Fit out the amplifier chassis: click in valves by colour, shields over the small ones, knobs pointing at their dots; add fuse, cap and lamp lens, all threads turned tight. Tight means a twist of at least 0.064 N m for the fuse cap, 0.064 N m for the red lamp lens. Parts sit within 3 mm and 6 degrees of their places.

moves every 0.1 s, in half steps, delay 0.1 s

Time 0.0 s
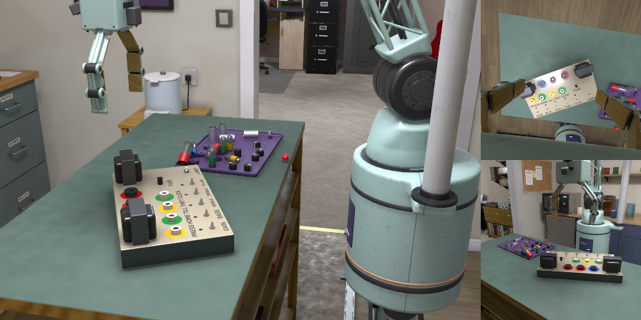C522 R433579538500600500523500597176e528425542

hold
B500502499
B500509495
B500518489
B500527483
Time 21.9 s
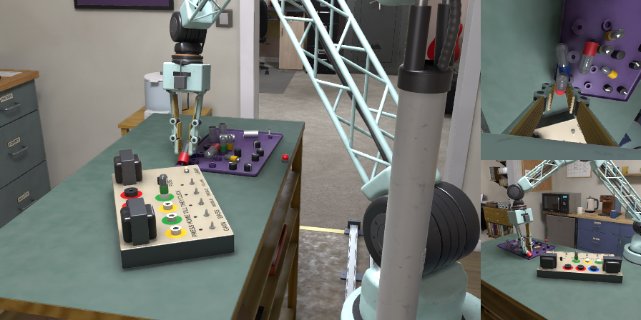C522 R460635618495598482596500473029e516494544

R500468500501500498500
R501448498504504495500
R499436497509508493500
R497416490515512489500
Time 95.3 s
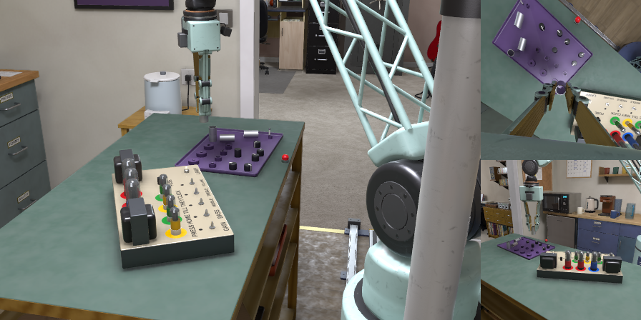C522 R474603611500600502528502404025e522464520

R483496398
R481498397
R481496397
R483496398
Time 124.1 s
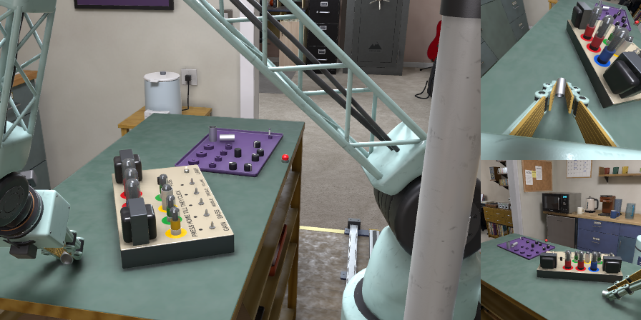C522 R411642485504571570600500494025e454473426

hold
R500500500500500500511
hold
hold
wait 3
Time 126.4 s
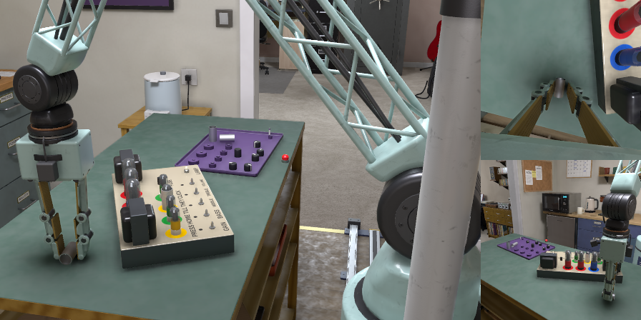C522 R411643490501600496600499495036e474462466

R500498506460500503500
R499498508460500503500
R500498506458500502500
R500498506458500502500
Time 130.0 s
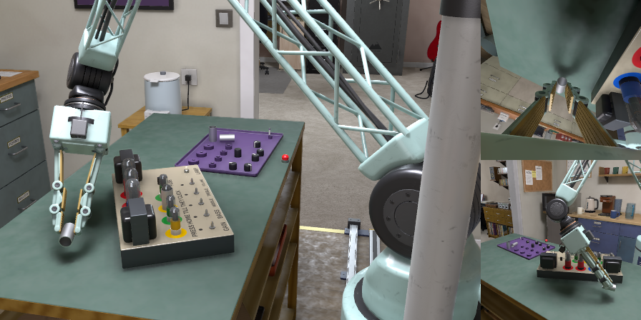C522 R411630494495578437597518515025e477475499

R509458504513476522500
R511460505513476522500
R513460505513476522500
R519462506513476520500
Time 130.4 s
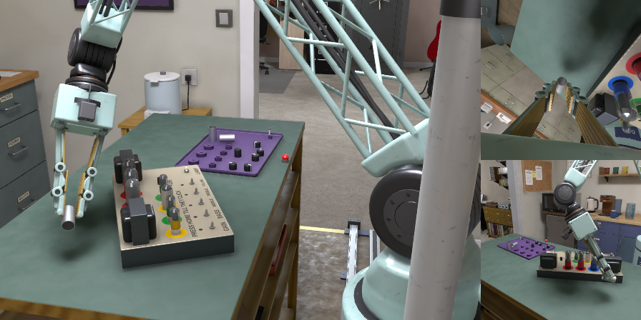C522 R413621495492583445588532535025e485465491

R523466507515476521500
R527468509515476521500
R530472510514476523500
R534476512513476522500
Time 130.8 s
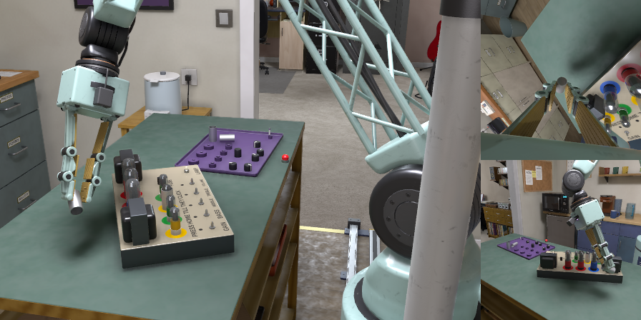C522 R418613496486587453573541554025e495456485

R536478512513476520500
R536480512513476520500
R538484513515476521500
R538488513515476521500
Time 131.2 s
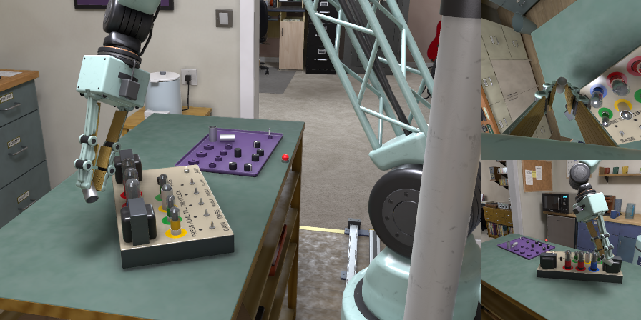C522 R426608498478588458554546571025e506448480

R539488511515476521500
R539490511513476520500
R540492512513476520500
R542494515515476521500
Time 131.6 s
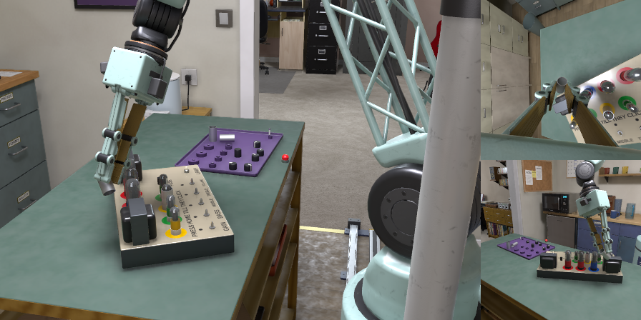C522 R434605501470588464531545584025e516443477

R542494515515476521500
R540496512513476520500
R539498511513476520500
R538498513513476520500
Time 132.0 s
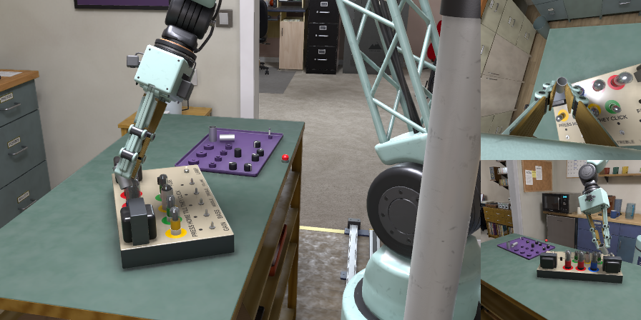C522 R443604504460586467508539592025e525439476

R538498513513476520500
R538500513513478520500
R539504511513478520500
R540504512513476520500
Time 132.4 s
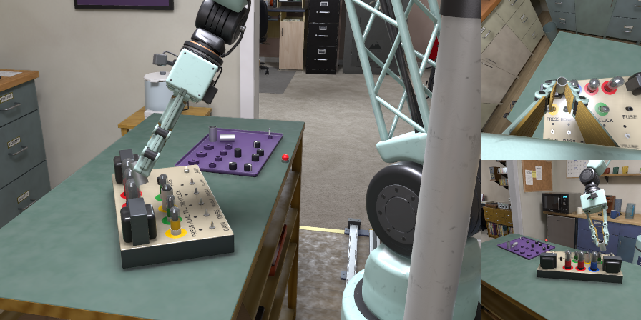C522 R452604507452582468485528595025e532438478

R540506512513476520500
R539508511513476520500
R536512512513476520500
R532516511511476520500
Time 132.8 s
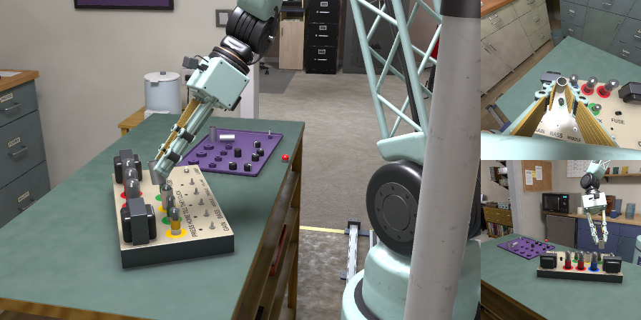C522 R461605509444576468465513593025e537439484

R523518507509482515500
R514520503507488509500
R506518500505492504500
R502518501
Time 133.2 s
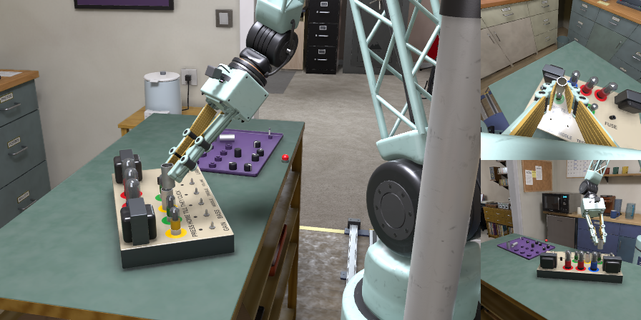C522 R466609511439571465452501588025e539443493

R500512500
hold
hold
hold
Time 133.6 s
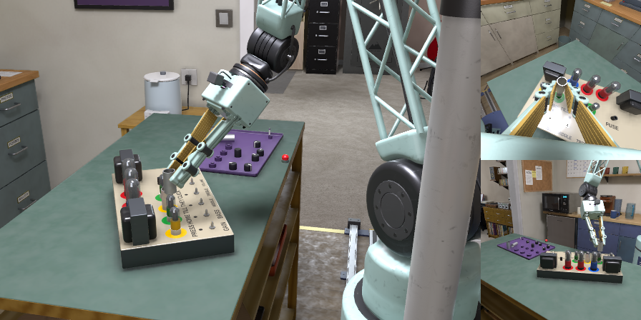C522 R466611511439571465450500587025e538444495

hold
R500512500501502503500
R500524500503502503500
R500532500503502503500
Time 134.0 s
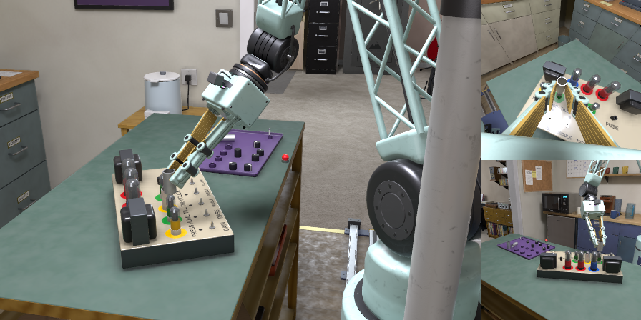C522 R466612511439571466451500587025e538444496

R501532498
R500534500
R502536501
R502534501
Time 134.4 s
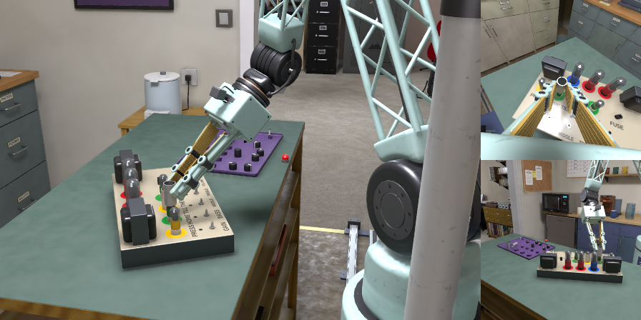C522 R466619511437570467451498587025e535449503

R500526500
R500520500
R500516500
R500514500
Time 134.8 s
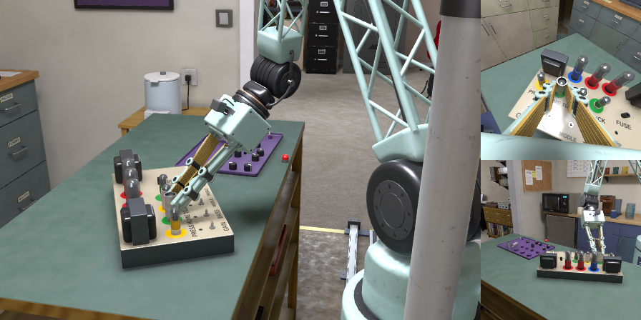C522 R466626511437571467451498587025e533453509

R500512500
R500510500
R500510500
R500514500
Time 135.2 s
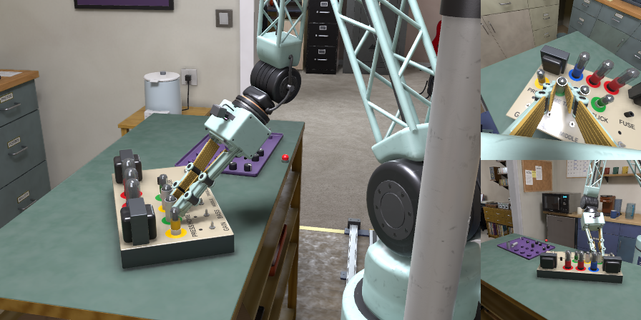C522 R466628511437570467451498587025e532454511

R500516500
R498516499
hold
hold
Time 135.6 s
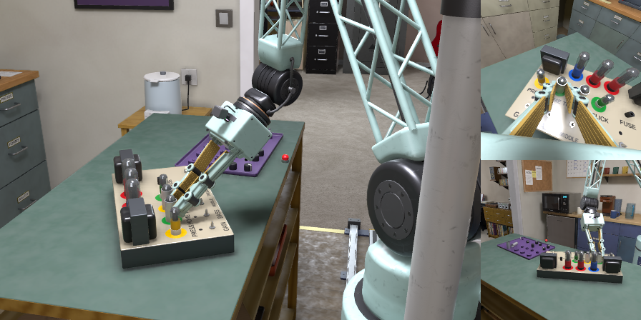C522 R466628511436569466451498587025e532456513

R500508500
R500502500502500494510
R500500500
hold
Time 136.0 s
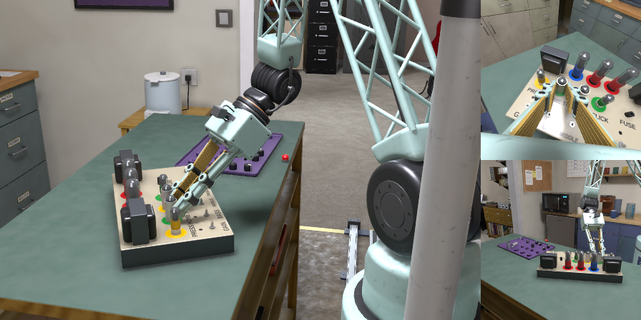C522 R466629511437570467451498587029e532455512

hold
hold
hold
R500486500
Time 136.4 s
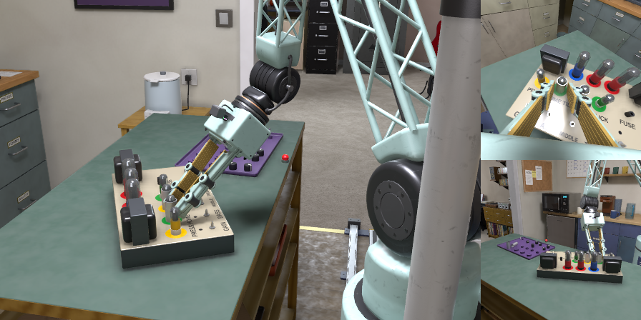C522 R466629511438571467451498587035e531454511

R500470500
R501452498
R500444506
R507446537499504502500
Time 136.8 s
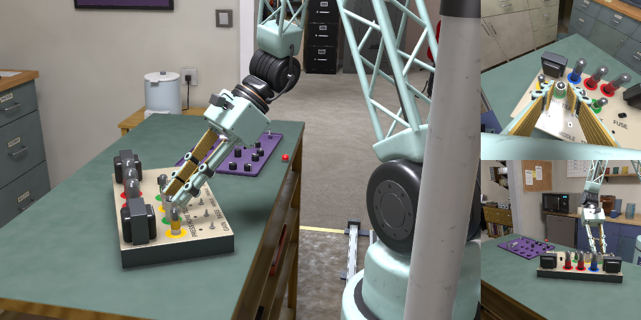C522 R466621511438571467452498587035e534450505

R512456572499506502505
R516472595497508501500
R514486603497508501500
R517494608499510502500
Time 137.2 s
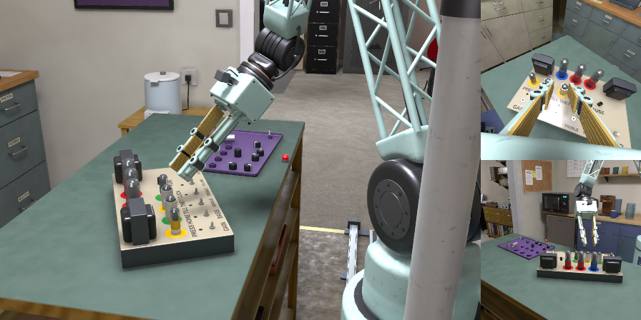C522 R469612527437571470456499590040e541446501

R517498606502510501500
R516498604502510501500
R516500604502512501500
R517500606502512501500
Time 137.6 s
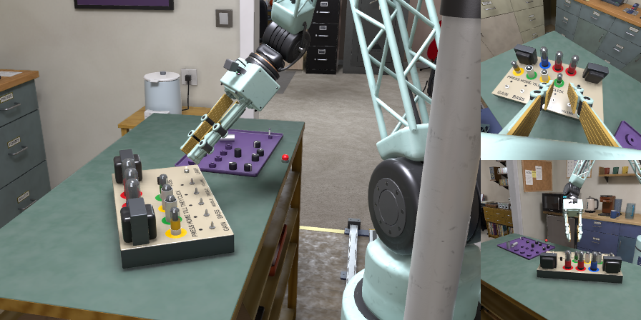C522 R473611547435571472460499592040e545451510

R518500604502510501500
R515504606502512501500
R516504604502512501500
R515502606502512501500
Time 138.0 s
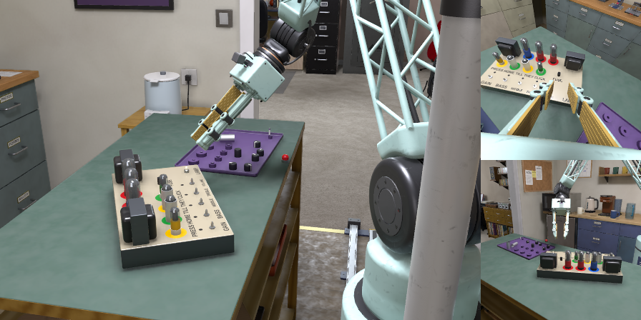C522 R477611572433571477467500594040e548457520

R517504608502512501500
R515506606504512502500
R515508606504512502500
R515506606504512502500
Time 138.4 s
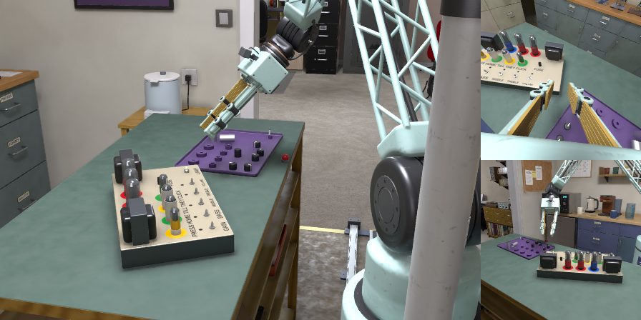C522 R481612593432571480473500596040e552465531

R517508606504512502500
R518510604502512501500
R516510604502512501500
R515512606504512502500
